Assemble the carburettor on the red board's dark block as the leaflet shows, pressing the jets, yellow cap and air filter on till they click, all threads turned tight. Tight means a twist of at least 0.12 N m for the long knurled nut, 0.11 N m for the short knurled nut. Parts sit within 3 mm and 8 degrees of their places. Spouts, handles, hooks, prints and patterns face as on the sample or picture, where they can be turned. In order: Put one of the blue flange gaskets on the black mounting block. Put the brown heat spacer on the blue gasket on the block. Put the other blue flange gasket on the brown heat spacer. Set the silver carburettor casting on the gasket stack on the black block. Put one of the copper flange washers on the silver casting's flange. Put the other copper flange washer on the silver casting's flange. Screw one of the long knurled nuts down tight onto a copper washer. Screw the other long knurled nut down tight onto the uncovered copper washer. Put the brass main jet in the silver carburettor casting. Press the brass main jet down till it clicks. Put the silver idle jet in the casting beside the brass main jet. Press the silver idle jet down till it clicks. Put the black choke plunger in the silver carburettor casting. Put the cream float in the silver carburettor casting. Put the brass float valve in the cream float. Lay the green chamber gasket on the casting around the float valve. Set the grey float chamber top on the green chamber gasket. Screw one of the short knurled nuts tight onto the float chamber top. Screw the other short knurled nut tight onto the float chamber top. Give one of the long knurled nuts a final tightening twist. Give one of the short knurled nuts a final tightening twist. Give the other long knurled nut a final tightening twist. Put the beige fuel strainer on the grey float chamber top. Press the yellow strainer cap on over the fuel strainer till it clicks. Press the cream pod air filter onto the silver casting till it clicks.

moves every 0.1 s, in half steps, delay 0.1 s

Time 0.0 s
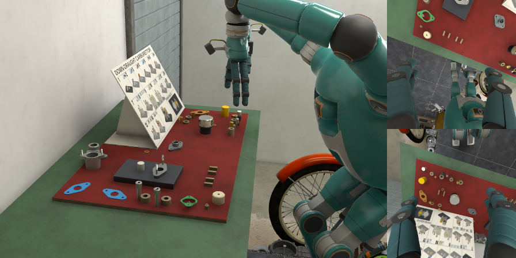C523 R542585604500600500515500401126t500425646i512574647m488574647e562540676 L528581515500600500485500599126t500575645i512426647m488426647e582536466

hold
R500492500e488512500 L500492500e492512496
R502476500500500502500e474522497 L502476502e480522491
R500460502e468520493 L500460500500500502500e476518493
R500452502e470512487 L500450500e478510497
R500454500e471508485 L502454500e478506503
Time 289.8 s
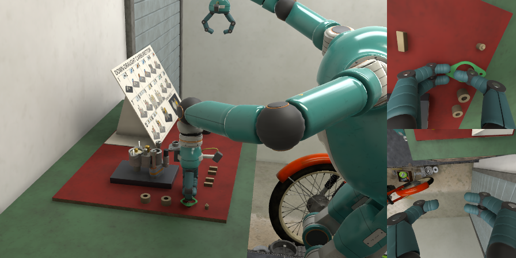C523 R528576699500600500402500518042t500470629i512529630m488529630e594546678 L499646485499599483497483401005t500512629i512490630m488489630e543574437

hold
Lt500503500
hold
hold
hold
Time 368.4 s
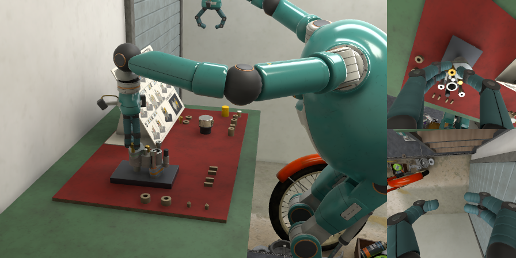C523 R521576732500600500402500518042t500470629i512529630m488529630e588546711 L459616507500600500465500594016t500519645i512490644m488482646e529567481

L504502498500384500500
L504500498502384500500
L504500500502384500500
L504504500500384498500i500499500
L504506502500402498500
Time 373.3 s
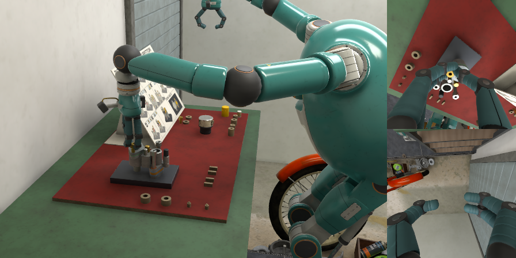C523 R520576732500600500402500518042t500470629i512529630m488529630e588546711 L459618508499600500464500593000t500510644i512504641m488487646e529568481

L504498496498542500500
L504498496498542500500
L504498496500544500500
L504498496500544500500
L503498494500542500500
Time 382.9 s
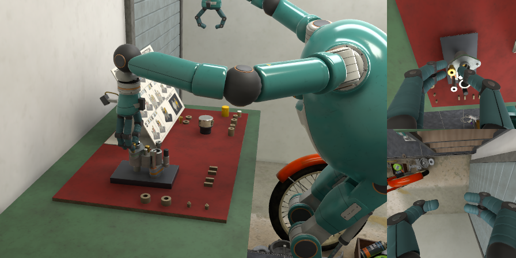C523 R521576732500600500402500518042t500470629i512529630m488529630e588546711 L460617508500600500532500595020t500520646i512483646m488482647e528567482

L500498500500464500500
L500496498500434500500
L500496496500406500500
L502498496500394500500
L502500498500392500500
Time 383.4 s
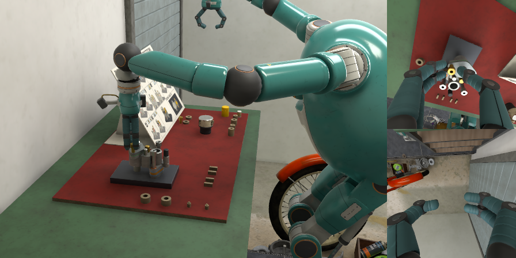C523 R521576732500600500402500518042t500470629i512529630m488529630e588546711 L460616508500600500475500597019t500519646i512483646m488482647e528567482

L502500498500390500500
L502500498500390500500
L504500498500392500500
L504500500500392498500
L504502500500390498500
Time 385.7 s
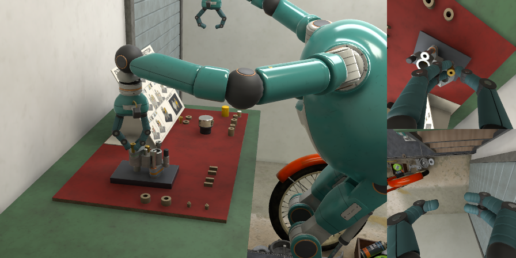C523 R521576732500600500402500518042t500470629i512529630m488529630e588546711 L461617507500600500403500474007t500515646i512493647m488487647e529569480

L498500500500540500500t500476488i500514492m500520492
L498500500500544500500t500476487i500514492m500521491
L500500500500546500500i500510495
L502498498498544500500m500522490
L502498498498544500500t500479489
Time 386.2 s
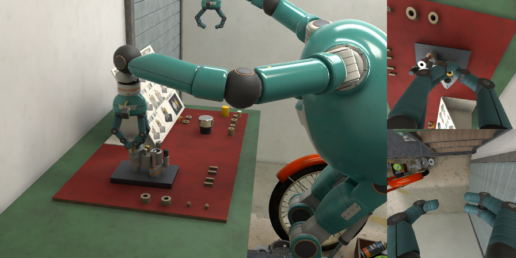C523 R521576732500600500402500518042t500470629i512529630m488529630e588546711 L460618507500600501401500511000t500510644i512505640m488488647e529569481

L502500498500544500500
L502500498500542500500
L502500496500532500500
L502500496500522500500
L500500496498518502500
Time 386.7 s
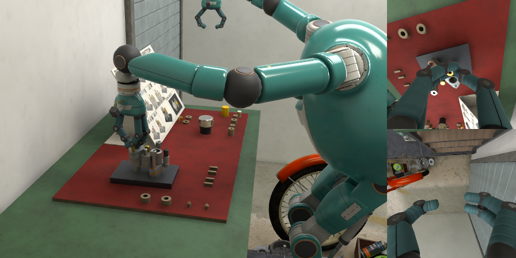C523 R521576732500600500402500518042t500470629i512529630m488529630e588546711 L460617508500600501411500546000t500510644i512505640m488489646e529568482

L500500496498516502500
L500500500500498500500
hold
hold
hold
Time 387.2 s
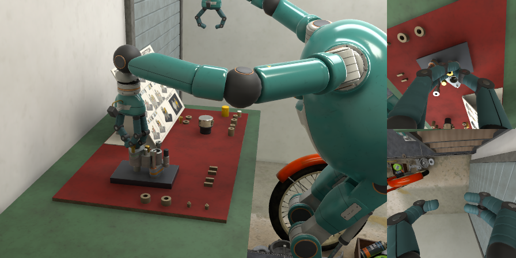C523 R521576732500600500402500518042t500470629i512529630m488529630e588546711 L459617508500600501414500551000t500510644i512506640m488489647e528568482

hold
L502500498500512500500
L502500500500524500500
L500500500500530500500
L500500500500528500500
L500500500500518500500
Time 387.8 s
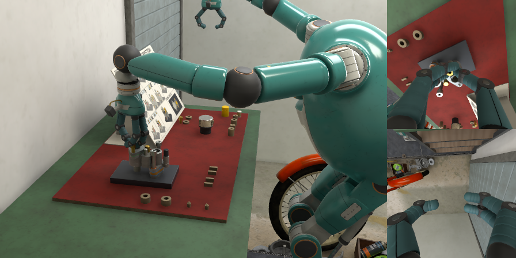C523 R521576732500600500402500518042t500470629i512529630m488529630e588546711 L459617508501600501422500563000t500510644i512505640m488489647e528568482

Lt500480489i500506496m500521490
hold
hold
L502500498500498502500t500490496i500503499m500511496
L502500498500496502500t500501500i500500501m500501500
L500498498500494500500t500501500i500498500m500499500
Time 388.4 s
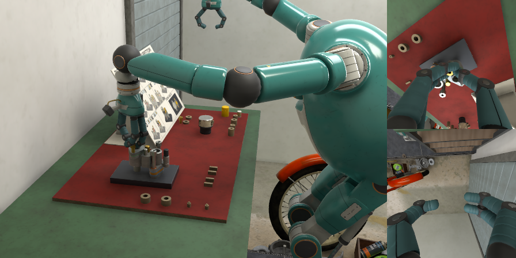C523 R521576732500600500402500518042t500470629i512529630m488529630e588546711 L459617508500600501426500568000t500510644i512506640m488489647e528568482

L500500498500492500500t500502499i500496500m500497499
L500500498500490500500t500503499i500495500m500496499
L500498498500492500500t500506500i500485503m500493500
L500498498500494500500i500482506
Lt500504501i500480506m500494500
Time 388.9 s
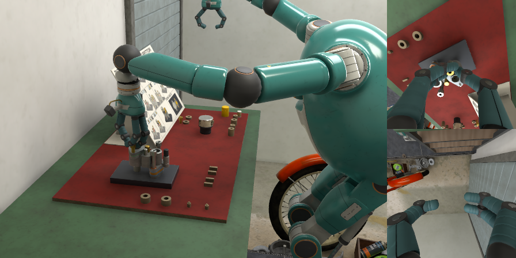C523 R521576732500600500402500518042t500470629i512529630m488529630e588546711 L459617508500600501422500562003t500514644i512503640m488485646e528568482

Li500485505m500499500
Li500492503m500501500
L500498502t500502500i500496501m500501500
L502480504500502500500
L507462513500504500500i500499500
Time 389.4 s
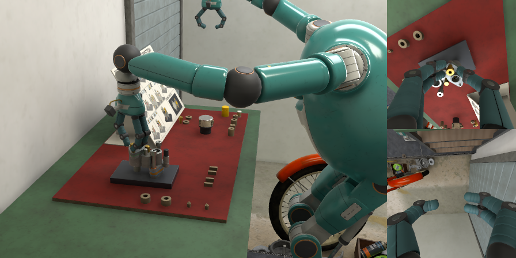C523 R521576732500600500402500518042t500470629i512529630m488529630e588546711 L460617508500600501421500561019t500519645i512482647m488481647e528568482

L522472542500510500500
L538494573500518500500
L545510590500524500500
L550516595500524500500
L552518597500524500500
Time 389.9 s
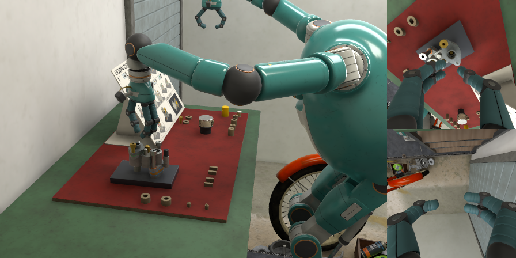C523 R521576732500600500402500518042t500470629i512529630m488529630e588546711 L467613522500600501429500571021t500520645i512481647m488481647e528567482

L550518597500526500500
L550518595500526498500
L550518597502524498500
L546518598502524500500
L540518598500526500500
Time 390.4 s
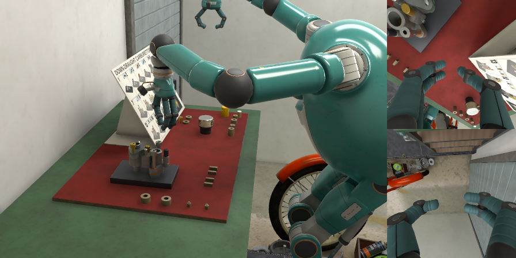C523 R521576732500600500402500518042t500470629i512529630m488529630e588546711 L480618548500600500447500585021t500520645i512481647m488481647e524572490

L533518601500526500500
L523518606500526500500
L513518607500524500500
L507518608500524500500
L507520608502526500500
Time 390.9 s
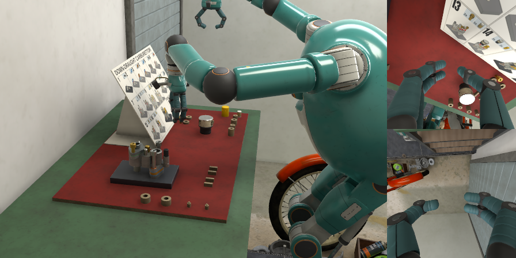C523 R521576732500600500402500518042t500470629i512529630m488529630e588546711 L488623576500600500469500595021t500520645i512481647m488481647e518576510

L507518608502526500500
L507518608500524502500
L507518608500524502500
L506518600500524502500
L505518590502522502500
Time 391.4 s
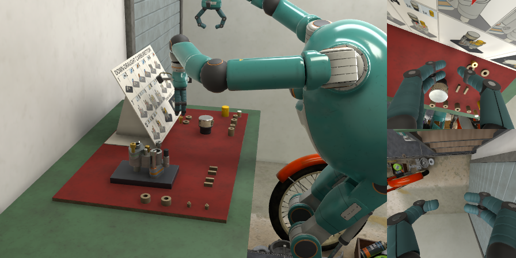C523 R521576732500600500402500518042t500470629i512529630m488529630e588546711 L489628606500600499493501600021t500520645i512481647m488481647e518576538

L504526560502514500500
L501530530500506500500
L499520508
hold
hold
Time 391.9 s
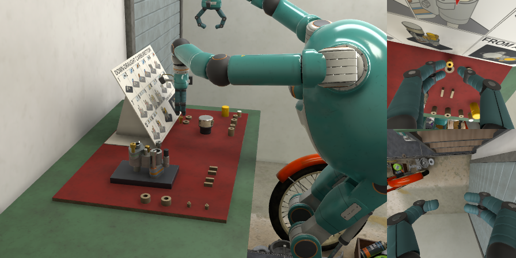C523 R521576732500600500402500518042t500470629i512529630m488529630e588546711 L490634620500600499504501600021t500520645i512481647m488481647e522577553

L500500500
hold
hold
L500512500
L498524500
L498528500
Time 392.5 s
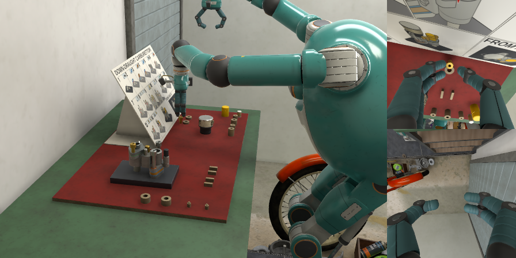C523 R521576732500600500402500518042t500470629i512529630m488529630e588546711 L490636620500600500504500600021t500520645i512481647m488481647e522578553

L500524500502500502500
hold
L500504498500500500500
hold
L500500500
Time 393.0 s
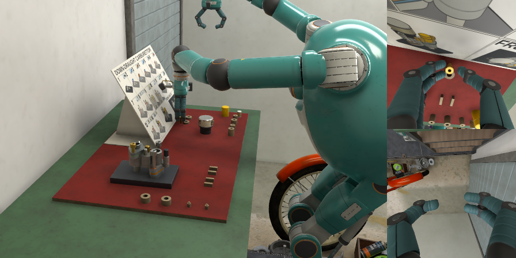C523 R521576732500600500402500518042t500470629i512529630m488529630e588546711 L490640620500600500504500600021t500520645i512481647m488481647e523580553

Lt500497500i500504500m500504500
Lt500496500i500505500m500505500
Li500505500m500505500
Lt500496500i500505500m500505500
Lt500496500i500505500m500505500
Li500505500m500505500
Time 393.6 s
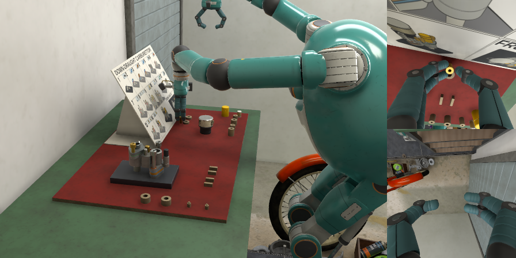C523 R521576732500600500402500518042t500470629i512529630m488529630e588546711 L490640620500600500504500600011t500515645i512487647m488487647e523580553

Lt500496501i500505500m500505500
Lt500501501i500506500m500505500
Lt500499499i500502499m500502499
Lt500495497i500503498m500503498
Lt500493497
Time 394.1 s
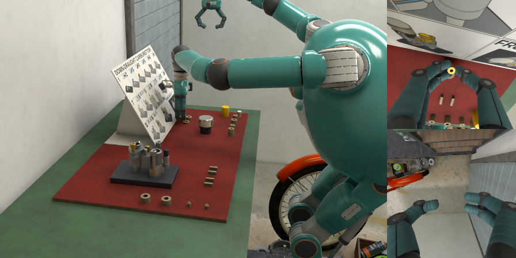C523 R521576732500600500402500518042t500470629i512529630m488529630e588546711 L490640620500600500504500600006t500515646i512491647m488491647e523580553

Lt500493498i500504499m500504499
Li500504498
Li500505498
Lm500505498
L500496500
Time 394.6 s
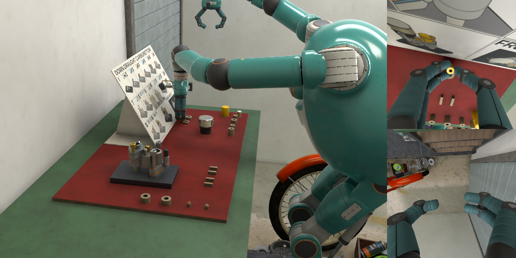C523 R521576732500600500402500518042t500470629i512529630m488529630e588546711 L490640620500600500504500600005t500513645i512491647m488490647e523580553

L500480500
L498460496500494500500
L494452481500474500500
L490456465500454500500
L485470455500442500500
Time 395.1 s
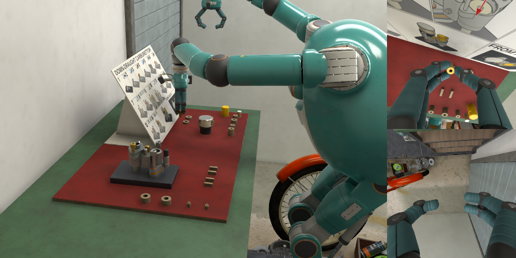C523 R521576732500600500402500518042t500470629i512529630m488529630e588546711 L489632617499600500491500600004t500513645i512491647m488491647e521577551

L485482453500436498500
L485488451500434498500
L487486451500434500500
L485486451500434500500
L485486453500434498500
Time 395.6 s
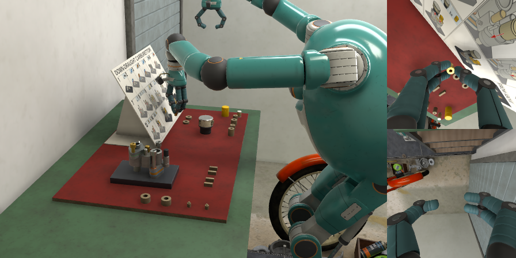C523 R521576732500600500402500518042t500470629i512529630m488529630e588546711 L485626604499600500436499577004t500513645i512491647m488491647e518576538

L485486451500432498500
L485486451500434498500
L485486451500434498500e498506462
L487488451498434500500
L485488451498434500500
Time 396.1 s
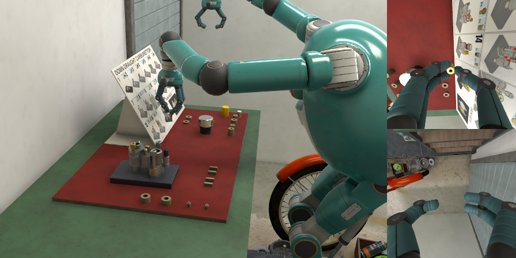C523 R521576732500600500402500518042t500470629i512529630m488529630e588546711 L481623591500600500403500524004t500513645i512491647m488491647e517576527

L483484449500434500500
L484486445500434498500
L484486441500432500500
L481486436500432500500e505482447
L481488432500434500500e507478447
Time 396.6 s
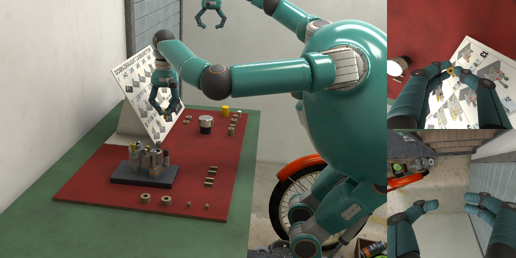C523 R521576732500600500402500518042t500470629i512529630m488529630e588546711 L477619576499600500407499462004t500513645i512491647m488491647e517576516

L481486430500434500500
L481486430500434498500
L480488428500434498500
L480486428500434500500
L480486428500434500500
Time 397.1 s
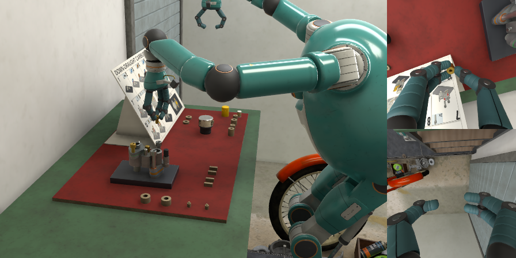C523 R521576732500600500402500518042t500470629i512529630m488529630e588546711 L472615556500600500448500415004t500513645i512491647m488491647e520572503

L480486428498434500500
L480486428498434500500
L480486428500434500500
L480488426500434500500
L480488428500436500500
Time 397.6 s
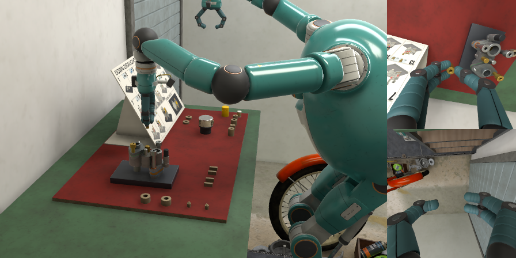C523 R521576732500600500402500518042t500470629i512529630m488529630e588546711 L467611536500600500508500400004t500513645i512491647m488491647e523570492

L481490434500440500500i500504499m500504498
L484494441500446500500
L490510463500466500500
L494524484500486500500
L498520496498496500500
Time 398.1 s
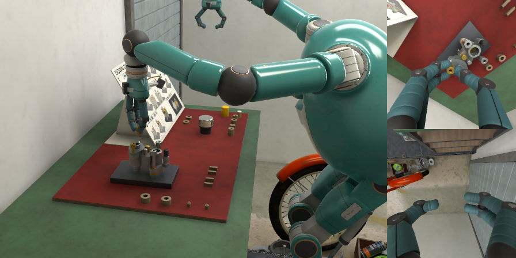C523 R521576732500600500402500518042t500470629i512529630m488529630e588546711 L463611522500600500550500414005t500513645i512491647m488491647e526569486

L500508500
L500500502500500500500
hold
hold
L500502502
L500504502
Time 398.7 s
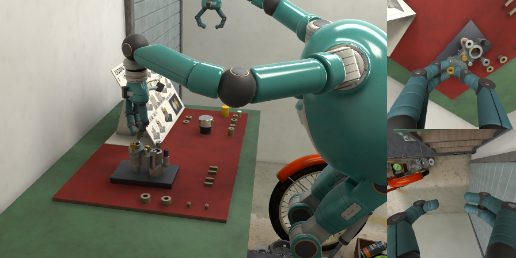C523 R521576732500600500402500518042t500470629i512529630m488529630e588546711 L463613521500600499552500414005t500513645i512491647m488491647e526570486

L500506504
L500506504500500498500
L502506502
L502508500
L500510500
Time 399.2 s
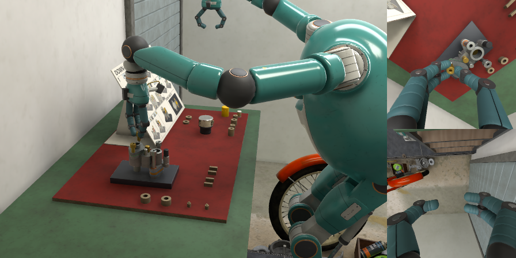C523 R521576732500600500402500518042t500470629i512529630m488529630e588546711 L463615522501600499551499414005t500513645i512491647m488491647e526570486

L500512500
L500510500
L500498500
hold
hold
